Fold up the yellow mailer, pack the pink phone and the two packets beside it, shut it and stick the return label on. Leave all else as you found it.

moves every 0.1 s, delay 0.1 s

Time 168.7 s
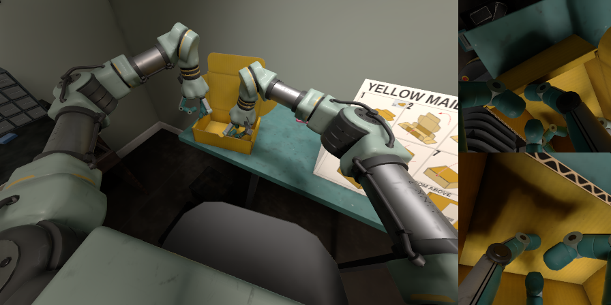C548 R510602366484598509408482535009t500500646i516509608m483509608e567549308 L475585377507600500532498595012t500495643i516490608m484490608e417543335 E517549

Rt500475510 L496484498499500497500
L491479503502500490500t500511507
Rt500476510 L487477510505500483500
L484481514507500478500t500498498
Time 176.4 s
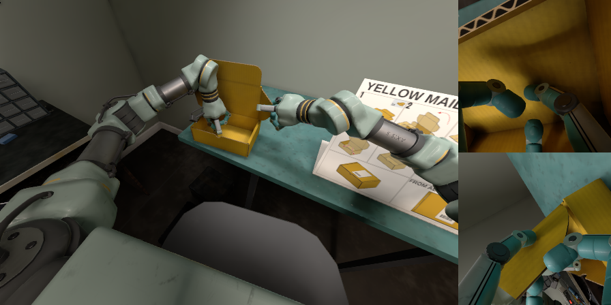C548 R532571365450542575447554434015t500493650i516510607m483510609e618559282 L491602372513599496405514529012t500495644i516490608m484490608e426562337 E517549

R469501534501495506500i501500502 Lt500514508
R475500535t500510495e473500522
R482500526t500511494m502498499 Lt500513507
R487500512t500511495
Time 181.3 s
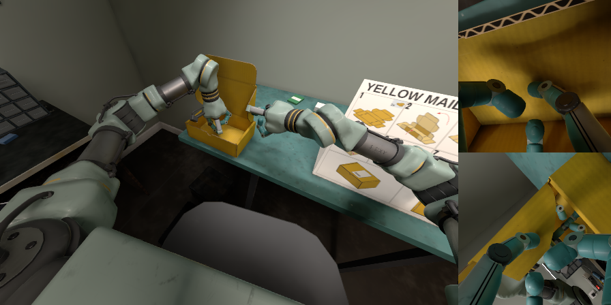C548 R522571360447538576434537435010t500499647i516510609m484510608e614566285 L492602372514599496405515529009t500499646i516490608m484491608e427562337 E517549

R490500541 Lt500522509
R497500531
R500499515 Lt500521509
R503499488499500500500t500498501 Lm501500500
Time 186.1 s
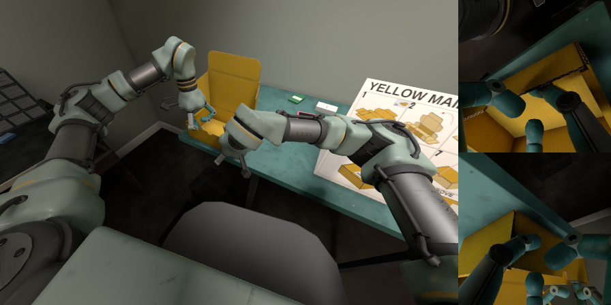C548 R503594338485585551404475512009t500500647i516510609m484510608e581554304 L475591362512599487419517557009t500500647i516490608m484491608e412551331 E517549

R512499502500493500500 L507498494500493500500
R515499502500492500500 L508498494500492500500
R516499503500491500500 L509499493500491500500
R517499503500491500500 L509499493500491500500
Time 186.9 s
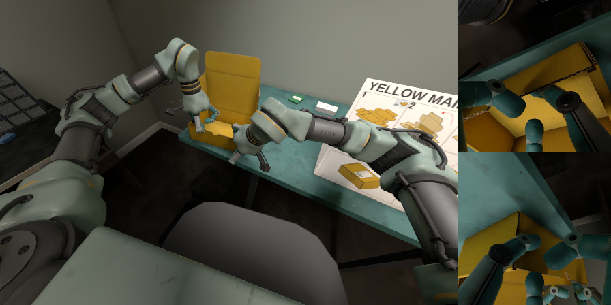C548 R511594340476585547403476495009t500500647i516510609m484510608e592557300 L479591359514599490411517542009t500500647i516490608m484491608e413554332 E517549

R510499502500494501500 L506499495500494500500
R507499502
hold
hold
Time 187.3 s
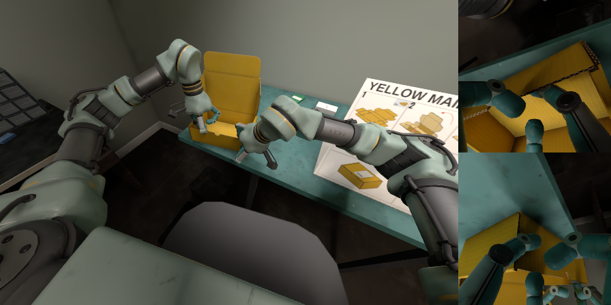C548 R514594341473585545404475489009t500500647i516510609m484510608e597558297 L481591358514599490408517536009t500500647i516490608m484491608e414555332 E517549

hold
hold
R504486482 L505489504
R510473467500500499500 L508478508
R522462457499499499500 L510466506
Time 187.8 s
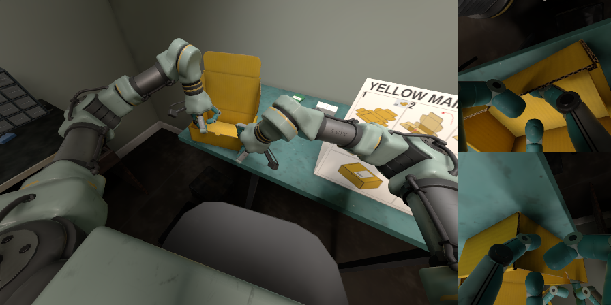C548 R515593339473585545404475489009t500500647i516510609m484510608e597558297 L481590359514598490408517536009t500500647i516490608m484491608e414555332 E517549

R535461456497499498500 L509462501
R547470459495497497500 L505470497
R555480461493497495500 L503482497
R560489462491496494500
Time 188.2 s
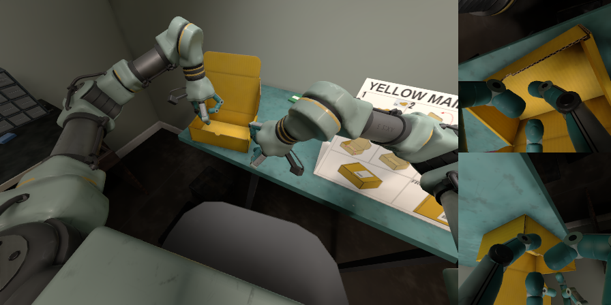C548 R525582326474587542403477488009t500500647i516510609m484510608e606550293 L484579360514599490408517536009t500500647i516490608m484491608e418548334 E517549

R562493463491496494500 L504497497501502500500
R563494463490495494500 L520497488504512501500
R563494463490495495500e546489448 L539496477507525502500
R563494463490495495500 L556496469509535504500
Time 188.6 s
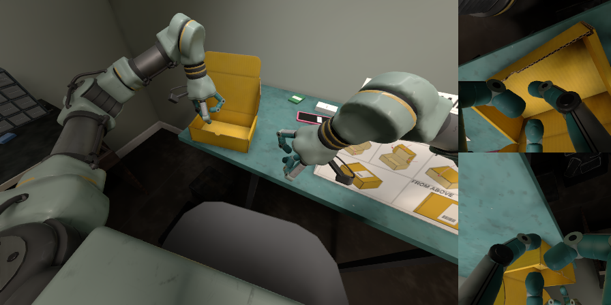C548 R545580314478592533403482486009t500500647i516510609m484510608e621546280 L486579358514599491410516541009t500500647i516490608m484491608e419547334 E517549

R564494463490496495500 L564496467509539504500
R563494463491496495500 L567498469508538504500
R563494464491496495500 L568499473506537504500
R561494464491495495500 L568501477505535504500
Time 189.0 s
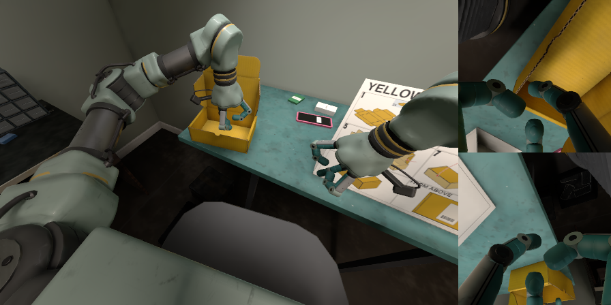C548 R565579303481596522403485483009t500500647i516510609m484510608e634543262 L505578349507600497434507575009t500500647i516490608m484491608e433543339 E517549

R561494464490495495500 L569502481504534504500e571489502
R561494464490495495500 L569505486503534503500e572492498
R558494465490496495500 L569509491502534502500
R542495474 L566516502501535502500
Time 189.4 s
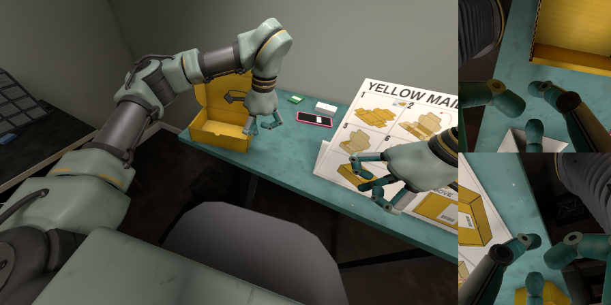C548 R584577291485598511403488479009t500500647i516510609m484510608e642541242 L527580344501600499467501594009t500500647i516490608m484491608e455538340 E517549

R522497485496498498500 L563522511501537501500
R507498494 L558528521501537500500
R500499499 L551530526501536499500
L535523521501526499500
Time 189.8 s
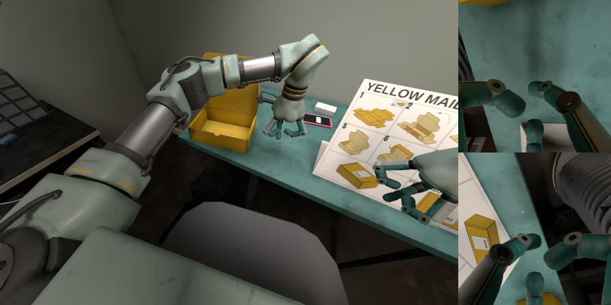C548 R593577286487599506403489477009t500500647i516510609m484510608e644540232 L547587347499600499506501600009t500500647i516490608m484491608e476538337 E517549

hold
L506503504
hold
hold
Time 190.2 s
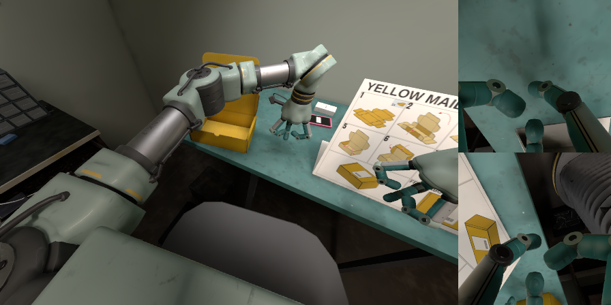C548 R593577286487599506403489477009t500500647i516510609m484510608e644540232 L554592351499600500524500597009t500500647i516490608m484491608e486539333 E517549

hold
hold
L498499499
R498499500 L497499499
L497499500
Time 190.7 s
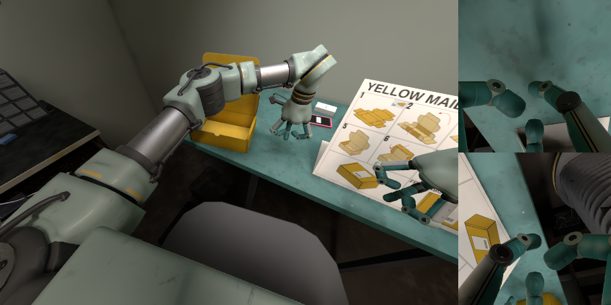C548 R593577286487599506403489477009t500500647i516510609m484510608e644540232 L554592351500600500524500597009t500500647i516490608m484491608e486539333 E517549

hold
L498499500
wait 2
R498496499 L498497499
R498490500e500491502 L498490499e503494499
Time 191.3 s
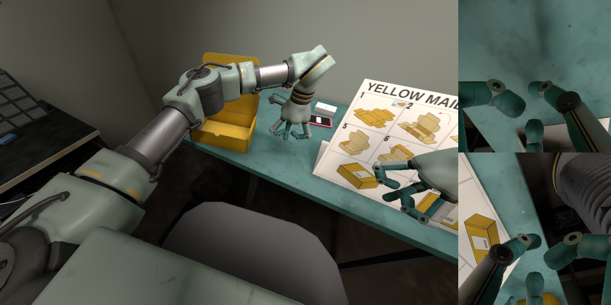C548 R592577286487599506403489477009t500500647i516510609m484510608e644540232 L554592352500600500524500597009t500500647i516490608m484491608e486539334 E517549

R498480500e500481502 L498481499e503485499
R499471500e500472502 L499471499e503475499
R499466499e500468502 L499466499e503470499
R499466499e500469502 L499466499e503469499
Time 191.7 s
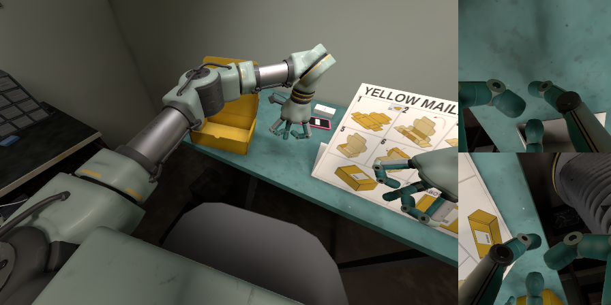C548 R592577286487599506403489477009t500500647i516510609m484510608e644539233 L554592352500600500524500597009t500500647i516490608m484491608e486540333 E517549

R499470499e500471501 L499471499e503472499
R498479499e500478500 L498480499
Re500487500
L498496499
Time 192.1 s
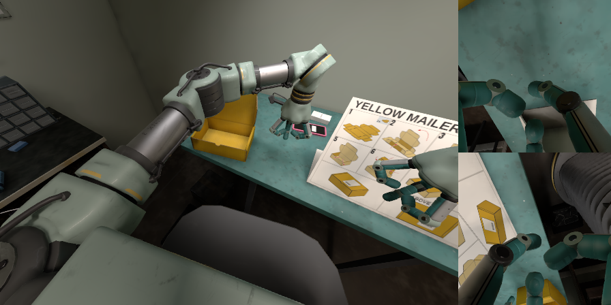C548 R592577287487599506403489477009t500500647i516510609m484510608e644539233 L554592352500600500524500597009t500500647i516490608m484491608e486540334 E517549

R499498499
hold
hold
hold
Lt500501500i500500501
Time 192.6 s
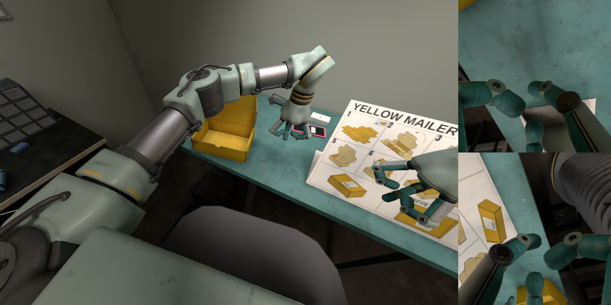C548 R592578286487599506403489477009t500500647i516510609m484510608e644539232 L554592352500600500523500597009t500500647i516490608m484491608e486540334 E517549

Lt500512504i503498511m497498511
Lt500536508i518490531m482490531
Lt500558506i540477538m460477538
Lt500563498i549472526m451472526
Lt500544494i535480509m465480509
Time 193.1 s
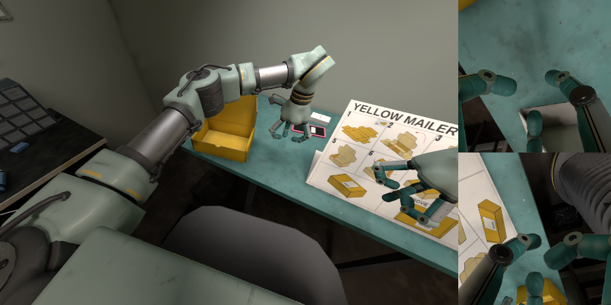C548 R592577286487599506403489477009t500500647i516510609m484510608e644539232 L554592352500600500524500597056t500533655i532481638m468481638e486540334 E517549

Lt500527492i519489499m481489499
Li508496498m492495498
hold
hold
